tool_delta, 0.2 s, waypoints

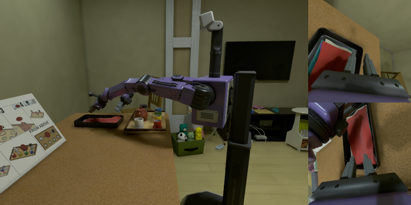R -262 320 1189, -54 72 -43, 5 54 84, 25. L -451 320 1199, -72 60 34, 5 -45 89, 25. Base. Camera 410, 0 22 98, 100 1 0

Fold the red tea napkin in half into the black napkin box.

R506481469488499495500 L517519471498498502500 B500500500
